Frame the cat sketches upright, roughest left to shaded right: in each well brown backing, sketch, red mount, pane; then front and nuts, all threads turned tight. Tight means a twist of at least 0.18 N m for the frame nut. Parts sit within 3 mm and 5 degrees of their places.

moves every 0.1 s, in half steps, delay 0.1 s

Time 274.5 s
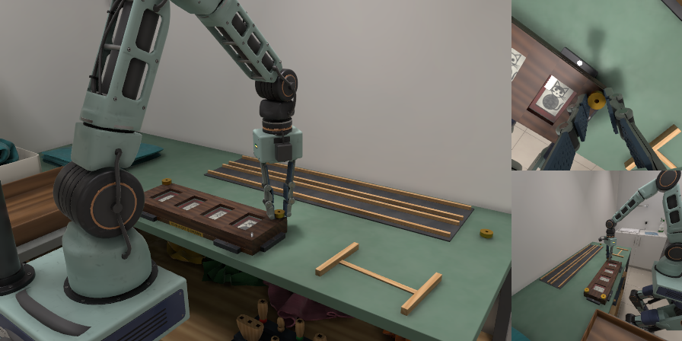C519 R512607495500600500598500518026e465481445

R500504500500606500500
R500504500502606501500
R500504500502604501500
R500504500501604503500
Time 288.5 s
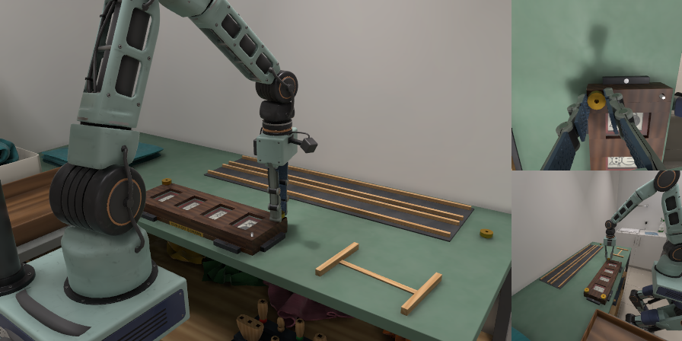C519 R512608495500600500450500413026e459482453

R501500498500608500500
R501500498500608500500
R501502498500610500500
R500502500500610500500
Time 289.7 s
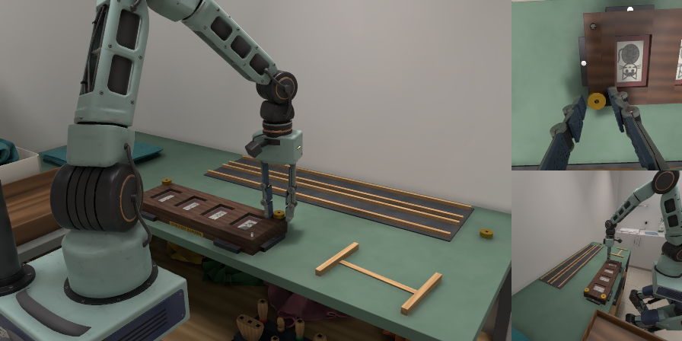C519 R512608495500600500406500534038e453483459

R500498500500394500500
R500500500500394500500
R500500500500394500500
R500500500499394497500
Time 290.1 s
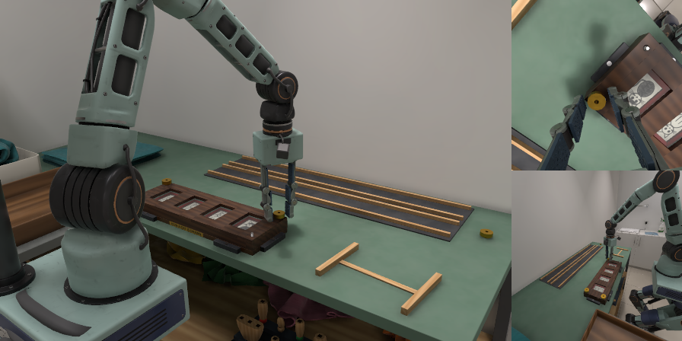C519 R512608495500600500410500456038e456482455

R500498500501394498500
R500500500500394500500
R500500500498394499500
R500500500498394499500
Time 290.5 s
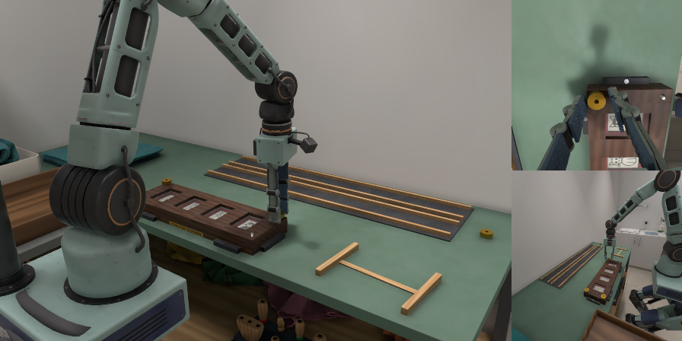C519 R512608495500600500469500405038e459482452

R500500500500396500500
R500500500500394500500
R500500500500396500500
R500500500500396500500
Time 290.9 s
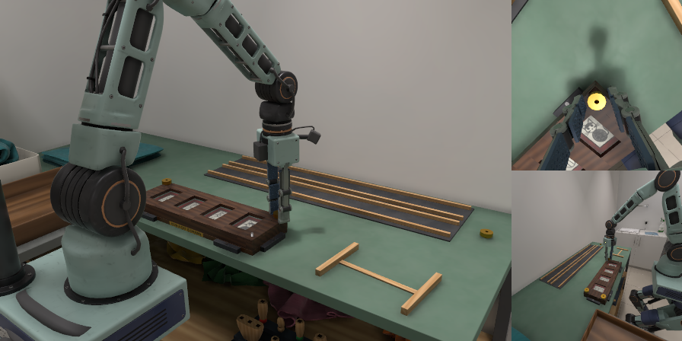C519 R512608495500600500547500412038e462481449

R500500500498394499500
R500500500499394497500
R500500500500394500500
R500500500500396500500
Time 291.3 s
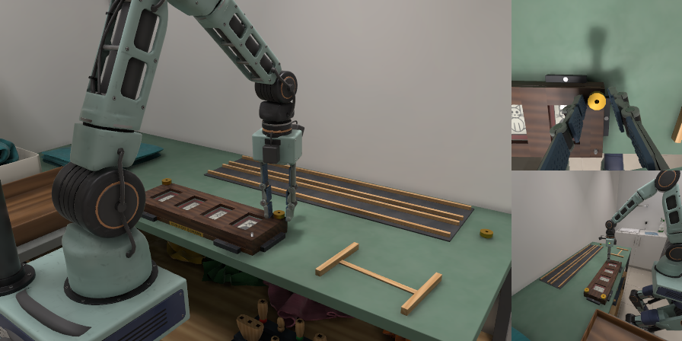C519 R512608495501600500596499473038e464481447

R500500500500394500500
R500500500498394499500
R500500500499394497500
R500500500500396500500
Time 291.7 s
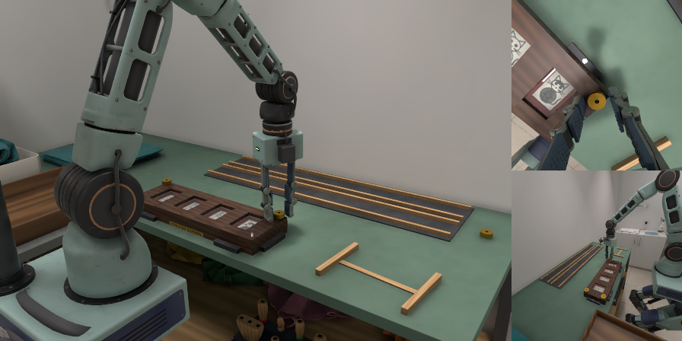C519 R512608495500600500591500542038e467482445

R501500498500396500500
R500500500500394500500
R500500500500398500483
R500500500500418500500
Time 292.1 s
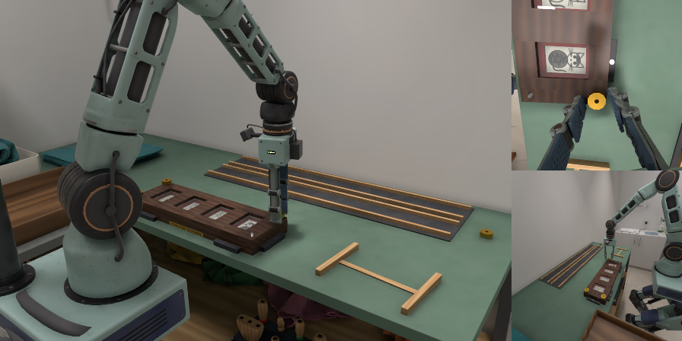C519 R512608495500600500524500597038e469482442

R500500500500442500500
R499500502500468500500
R500500500
hold
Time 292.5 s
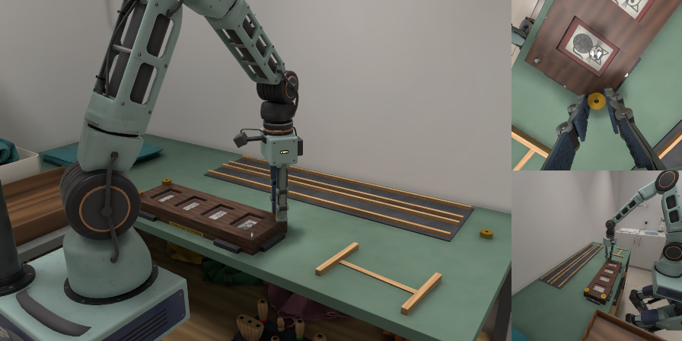C519 R512608495499600500479500598026e471482441

R500500500500502500492
hold
hold
R500500500500546500500
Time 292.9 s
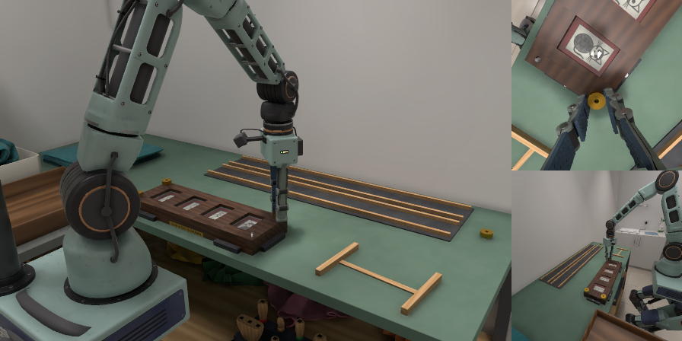C519 R512608495499600500478500598026e471482441

R500500500500592500500
R500500500500608500500
R500500500500610500500
R499500502502610501500
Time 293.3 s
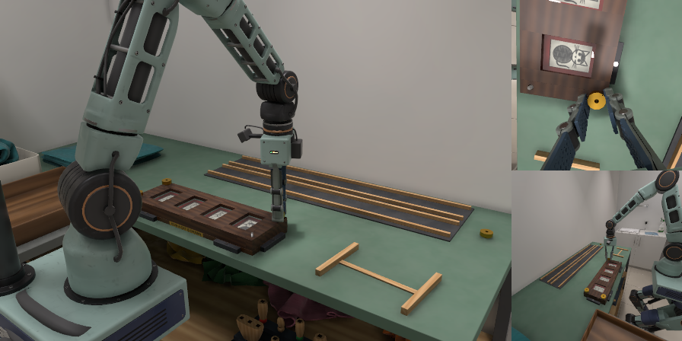C519 R512608495500600500532500595026e469482442

R499500502502610501500
R499500502500610500500
R499500502500610500500
R499500502502610501500
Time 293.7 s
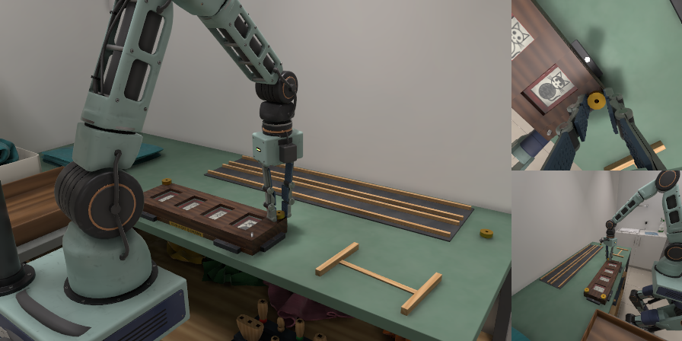C519 R512608495500600500592500540026e466481445

R501500503502610501500
R501500503502608501500
R501500503502610501500
R502500501502610501500
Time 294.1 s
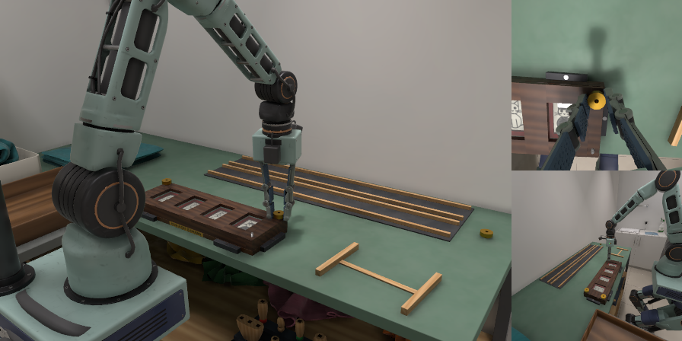C519 R512608495500600500591500459026e464481447

R502500501502608501500
R502500501502608501500
R502500501502610501500
R502500501502610501500
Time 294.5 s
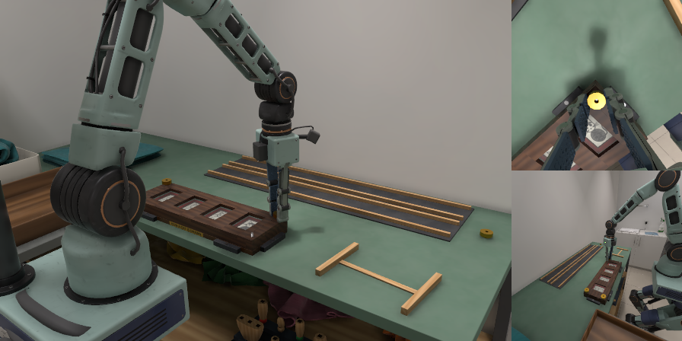C519 R512608495500600500531500405026e461481450

R502500501500610500500
R502500501500610500500
R500500500502610501500
R501500498502608501500
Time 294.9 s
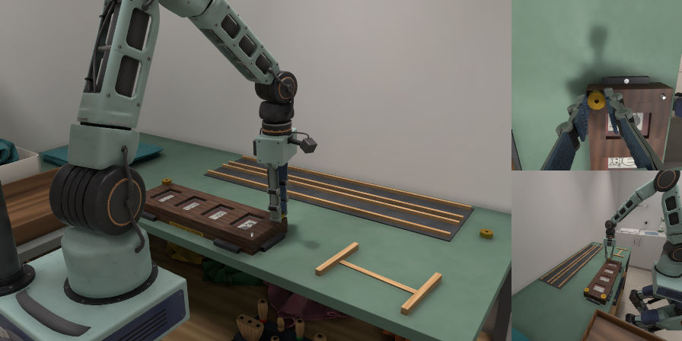C519 R512608495500600499450500414026e459482453

R501500498500608500500e483504521
R501500498500610500500
R500502500500610500500
R500502500499610502500
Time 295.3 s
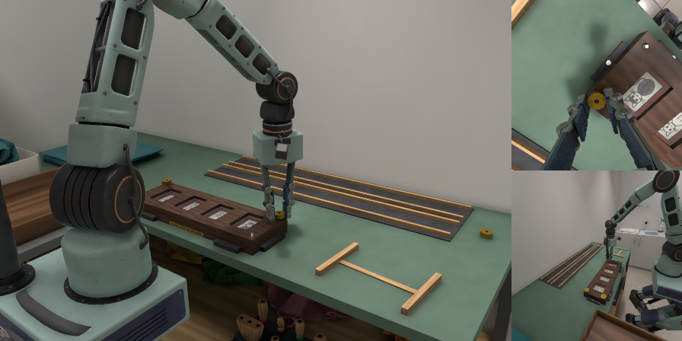C519 R512608495500600500405500468026e455483456

R500502500499606502500
R500502500500586500500
R500500500500558500512
R500500500500510500500
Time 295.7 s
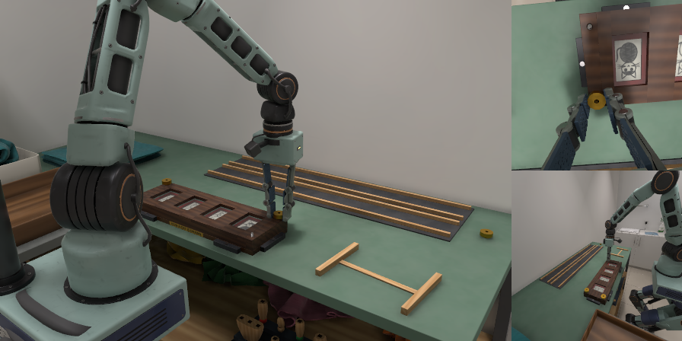C519 R512608495500600500415500552026e452484460

R498500499500462500500
R501500498500426500500
R500500500498404499500
R500500500499396497500
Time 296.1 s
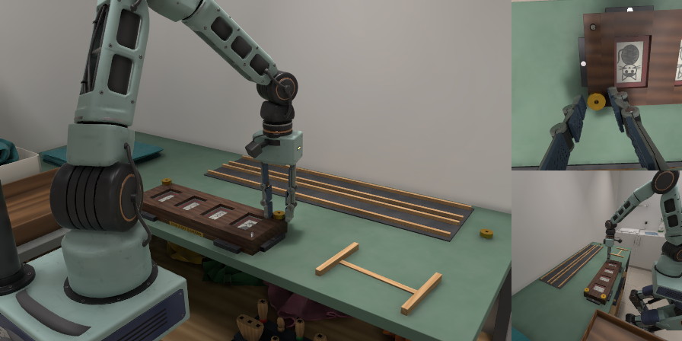C519 R512608495500600500406500534038e453483459

R500500500500394500500
R500500500500396500500
R500500500500396500500
R500500500500394500500
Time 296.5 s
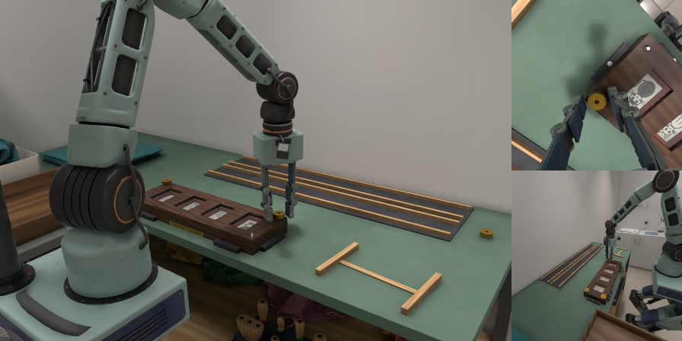C519 R512608495500600500410500457038e456482456

R500500500500396500500
R500500500500396500500
R500500500500394500500
R500500500501394498500
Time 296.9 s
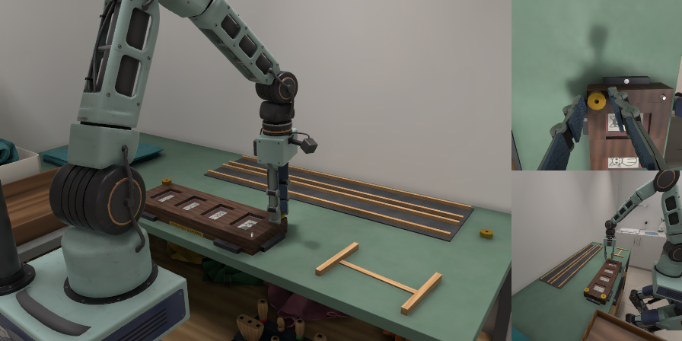C519 R512608495500600500469500405038e459482452

R500500500501394498500
R500500500498396499500
R502500501498396499500
R500500500500394500500
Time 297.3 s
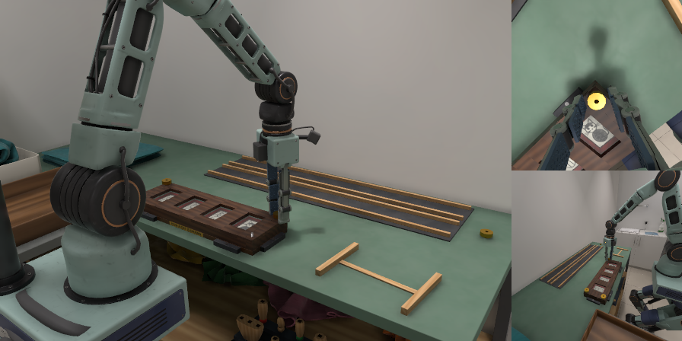C519 R512608495500600500547500411038e462481450

R500500500500394500500
R500500500500394500500
R500500500500394500500
R500500500501396498500
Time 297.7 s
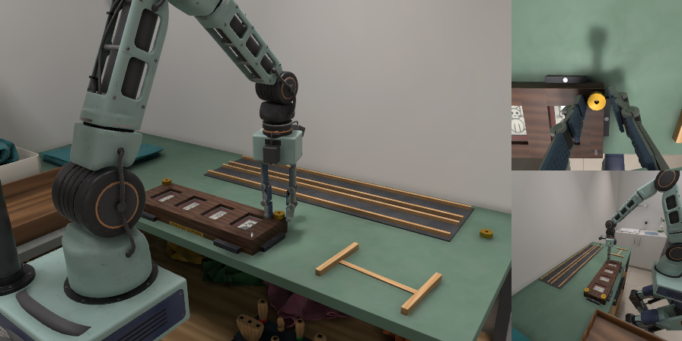C519 R512608495500600500596500472038e465481447

R500500500501396498500
R501500498498394499500
R500500500498394499500
R499500502500396500500
